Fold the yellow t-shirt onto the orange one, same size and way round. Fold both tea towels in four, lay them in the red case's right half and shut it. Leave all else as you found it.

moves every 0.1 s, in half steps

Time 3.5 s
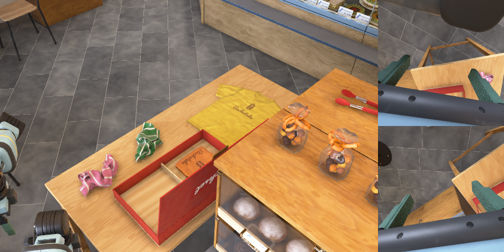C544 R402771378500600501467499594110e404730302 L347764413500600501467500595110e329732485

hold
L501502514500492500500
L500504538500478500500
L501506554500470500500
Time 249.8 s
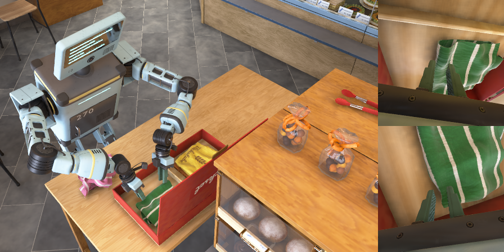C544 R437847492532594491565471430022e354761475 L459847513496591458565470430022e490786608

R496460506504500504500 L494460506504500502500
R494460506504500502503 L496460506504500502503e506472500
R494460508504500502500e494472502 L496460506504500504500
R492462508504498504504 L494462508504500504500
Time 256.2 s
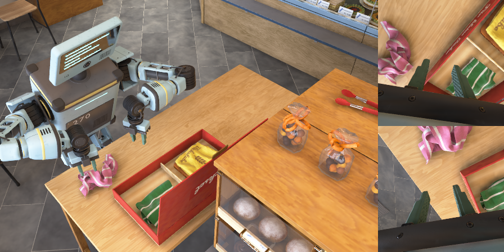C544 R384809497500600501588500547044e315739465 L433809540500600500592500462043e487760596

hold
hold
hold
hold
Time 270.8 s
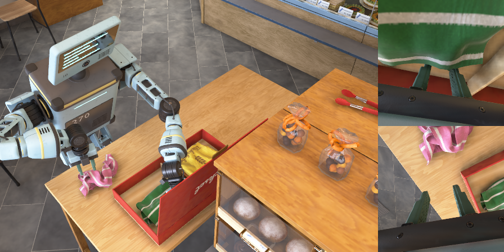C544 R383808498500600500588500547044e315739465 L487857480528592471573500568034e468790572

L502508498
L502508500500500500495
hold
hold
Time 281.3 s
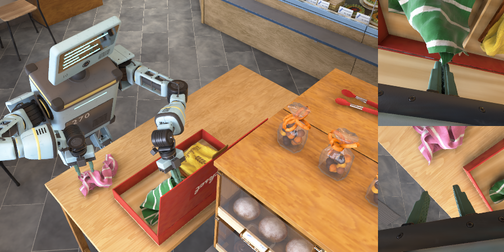C544 R382807496500600500595500532044e312739465 L479815488527592471573500568002e479771581

R496498498500508500500 L489450511e504470504
R496500498500508500500 L489452511e504470506
R496500498500508500500 L489452511e504472508
R496500498500508502500 L487452511
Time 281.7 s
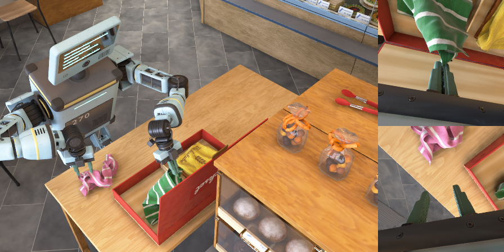C544 R381807495500600500597500526044e311739466 L477804491527592471573500568002e480765582

R498498498498508502500 L487450511
R498498498500508500500 L487450511
R496496498504510496500 L487450513500498500500
R496496496506514494500 L485448515498496502500
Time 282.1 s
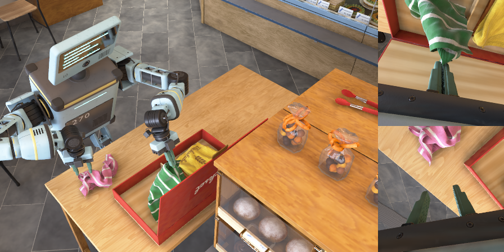C544 R380807495501600502598498519044e309739466 L474793494528592471573500569002e480759583

R496494496508516494500 L483446517498496502500
R496494498510514495500 L483448517500496502500
R496494498508514494500 L481448517500494502500e496466504
R496494498508516494500 L481446517
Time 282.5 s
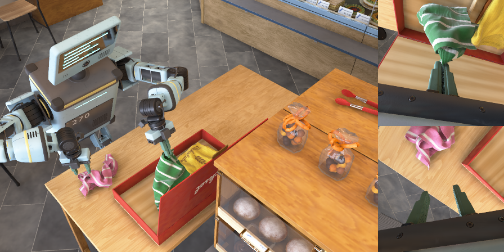C544 R380805494506600508600494507044e304741466 L470782497527592471570502571002e479754584

R494494498508516494500 L483446517498496502500
R496494496508514494500 L483448517498494502500
R496494496508514494500 L483446517
R496494496508516494500 L481444517500496502500
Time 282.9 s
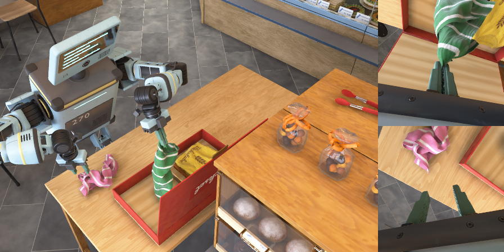C544 R379804493511598513599489495044e299744466 L466770501527592471568503573002e478747585

R496494498510516495500e474506505 L481446517500494502500
R496494498508514494500 L481448517498494502500
R496494496508516494500 L483448517498496502500e490460507
R496494496508516494500 L483446517500496502500e485444515
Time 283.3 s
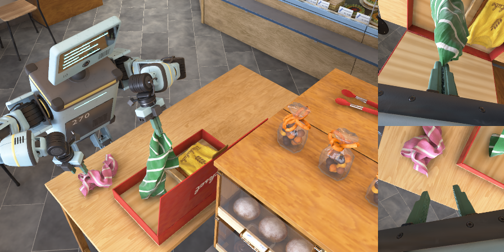C544 R378802492517597519597486483044e293745467 L462758505527592471565505576002e477741586

R496494496508514494500 L483444517500494502500e483446515
R496494498508514494500 L481446517498496502500e483448517
R498492498508516494500 L483450517498496502500e483454515
R498490498510516495500 L485448519498494502500
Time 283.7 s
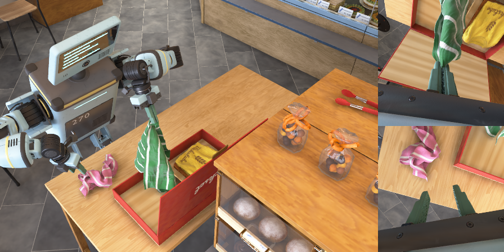C544 R377801492524595522594483471044e288748468 L458747509527592471562507578002e473729590

R498492498512514495500 L485454519500494502500
R498490498514514493500 L485452517498494502500e485470511
R500488500516514493500 L487456517498494502500e485468513
R500486500518514495503 L489456519498494502500
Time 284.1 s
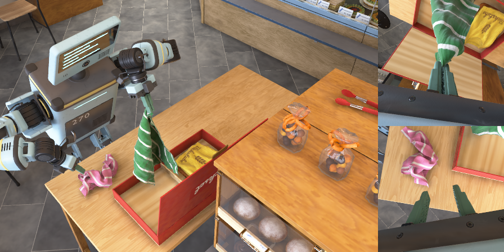C544 R377798492531590530590483459044e284751469 L455737513527592471558508581002e470723592

R500488500518514495500 L489458519500494502500
R500488500518514493500 L489458519500494502500
R500488500518514493500 L489456519498494502500
R500488500516514495500 L489456521498494502500
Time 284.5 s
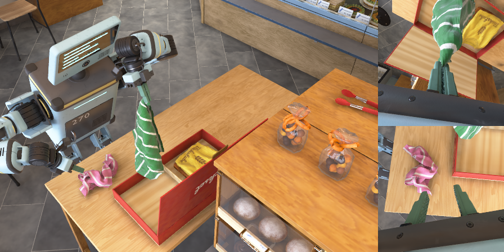C544 R377796492538584539584486448047e279754470 L453727517527592471555510583002e467718593

R500488500516514495500 L489458521498494502500
R500486500518514493500 L489456519498494502500
R500486500518514493500 L489458519498494502500
R500486500516514495503 L487458519498494502500
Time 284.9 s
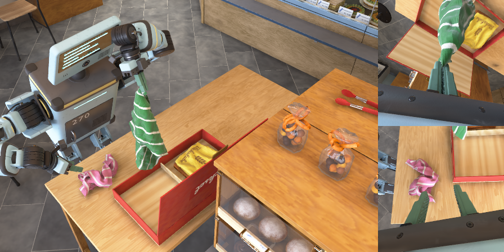C544 R377793491546577545577490437047e275757472 L450718522527592471551512585002e464714595

R500486500516514495500 L489458519498494502500
R500488500516514493500 L491460518498494502500e477474509
R500492500510508497500 L493476512e483480509
L496490504500498500500
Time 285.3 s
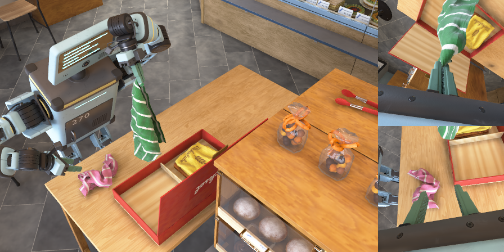C544 R377791491552571548572494431050e272760474 L448711525527592471548514587002e460709596

hold
hold
hold
hold
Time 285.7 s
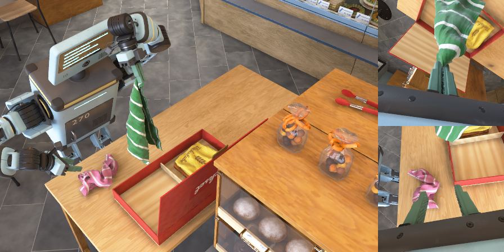C544 R377791491552571548572494431050e272759474 L448711525527592471548514587002e459709596

hold
hold
hold
hold
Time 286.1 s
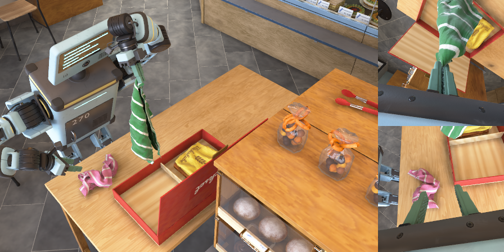C544 R377791491552571548572494431050e272759474 L448711525527592471548514587002e459709596

hold
hold
hold
hold
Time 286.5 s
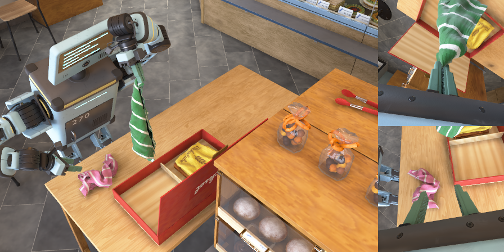C544 R377791491552571548572494431050e272759474 L448711525527592471548514587002e459709596

B498503500
B496507500
B494512500
B491516500
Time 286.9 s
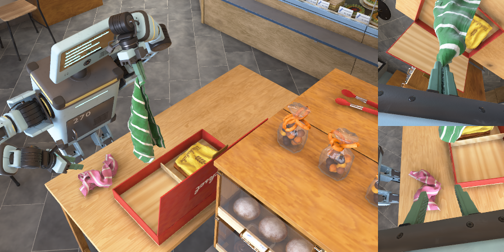C544 R378791495552571548572494431050e273759477 L449711528527592471548513587002e460709599

R502500502 B489519500
B487523500
L500500502 B485526500
B483529501
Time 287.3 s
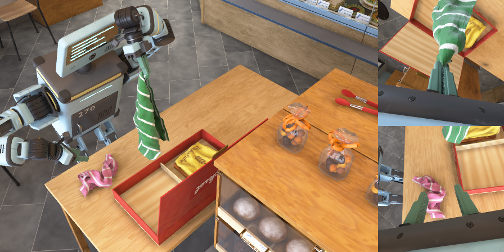C544 R382791506552571548572494431050e276759487 L453712540527592471548513587002e464709610

B482531501
B481533500
B480535500
B479537500
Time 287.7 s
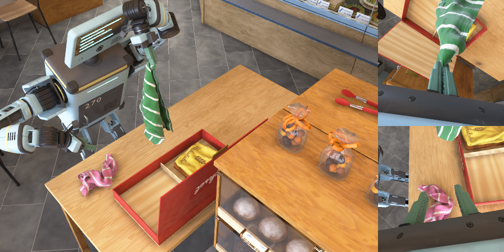C544 R387791523551571548572494431050e282759503 L458712556527592471547513587002e469709626

B479538501
B478539501
B478538500
B479538500
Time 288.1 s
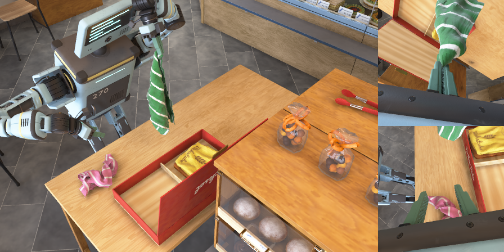C544 R393791541551571548572494431050e288759521 L465712575527592471547514587002e475709644

B480537500
B480536500
B481533500
B482531501
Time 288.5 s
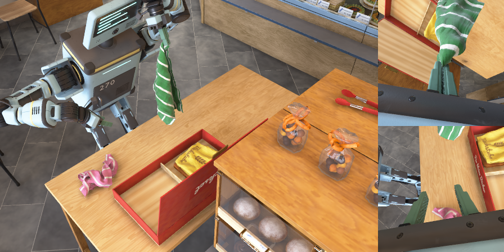C544 R399791558551571548573494431050e293759538 L470712591527592471547514587002e480709661

B483528501
B485526500
B487523500
B490519500
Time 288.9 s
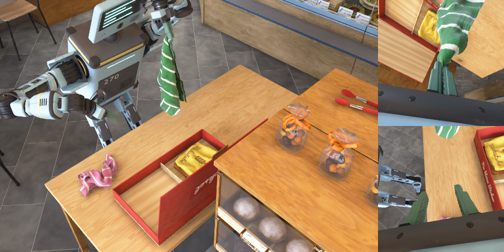C544 R402791570551571548573494432050e297759550 L474711604527592471547514587002e484709674

B492515500
B494511500
B496507500
hold
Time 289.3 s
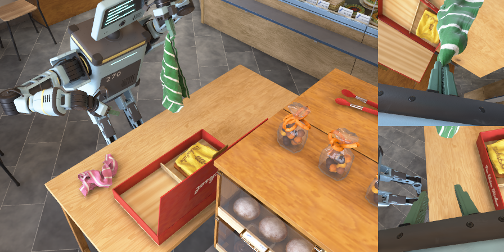C544 R404791574551571548573494431050e299759556 L475711608527592471547514587002e486709679

hold
hold
hold
R512498499506500494500 L498506502502492504500
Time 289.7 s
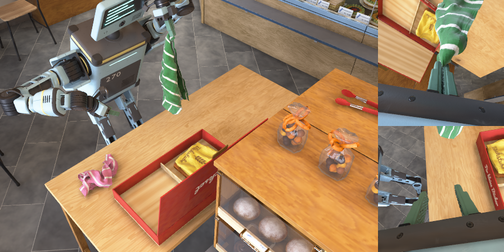C544 R404791574552571548573494431050e299759556 L475712607527592471547514587002e486709679

R522494497515502489500 L496512502502484508500
R526494493517502485500 L494516496501480510500e496500496
R524494493517502485500 L494516496503482510500e496498498
R524494495517502485500 L494516498503482510500e496498498
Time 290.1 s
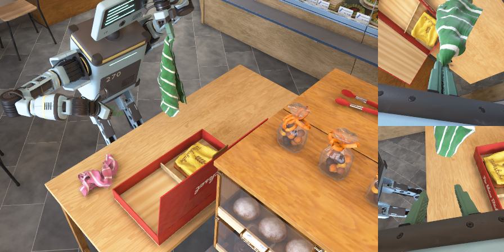C544 R409789573559558556571495430050e301760555 L474715607524594477533515593002e485709678

R526494495517502485500 L494516500503482512500e498500496
R526496495517502487500 L496516500503480512500e498502496
R524494493517502487500 L496514498501480510500
R524494493519502485500 L494516498501482510500
